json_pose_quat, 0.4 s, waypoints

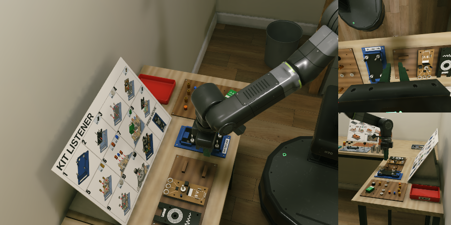R 427 -432 86, 0 0 -100, 99 11 0, 20. Camera 978 -239 995, -55 -31 -78, -41 91 -8
{"arm": {"position": [0.427, -0.432, 0.086], "rotation": [0.001, -0.667, -0.745, -0.001], "gripper": 0.020}}

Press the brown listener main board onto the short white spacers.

{"arm": {"position": [0.520, -0.452, 0.078], "rotation": [-0.002, -0.667, -0.745, 0.000], "gripper": 0.069}}
